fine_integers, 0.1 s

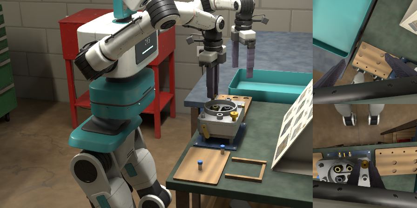R 384 30 127, 0 0 -100, 17 98 0, 23. L 442 260 148, 0 0 -100, 59 -81 0, 128. Base. Camera 826 -1628 794, -34 86 -38, 93 36 -4
38363,3017,12702,-2757,-31280,12,2332,44223,25992,14812,29881,9683,-18,12767,0,0,0

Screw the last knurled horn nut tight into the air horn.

38461,2994,12703,-4296,-31107,13,31,44253,25989,14794,29879,9679,-21,12767,8,-1,-2
